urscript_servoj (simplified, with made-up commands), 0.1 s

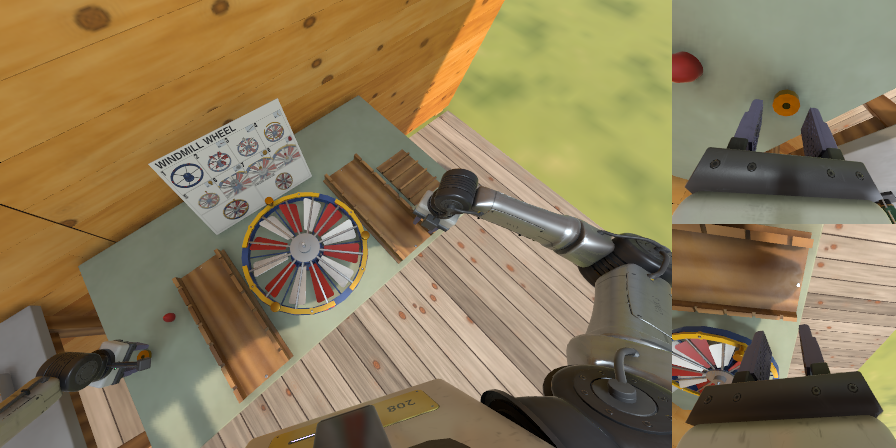R joints 29 62 -47 123 -118 91 99, 384 -322 193, 0 0 -100, -76 -66 -1, 37. L joints 14 85 -69 96 73 -37 82, 253 575 39, 0 0 -100, -90 44 0, 50. Torso joints 483. Base. Head -15 69. Camera 214 -14 800, 35 -9 -93, -26 -97 0
right: servoj([0.4989, 1.0820, -0.8159, 2.1435, -2.0661, 1.5891, 1.7290])
right: rq_move(156)
left: servoj([0.2397, 1.4839, -1.2001, 1.6772, 1.2828, -0.6384, 1.4355])
left: rq_move(121)
set_torso([0.483])
set_base([0.000, 0.000, 0.0000])
set_head([-0.2605, 1.1986])

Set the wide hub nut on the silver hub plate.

left: servoj([0.2376, 1.4757, -1.2017, 1.6694, 1.2773, -0.6351, 1.4351])
set_base([0.000, 0.000, -0.0005])
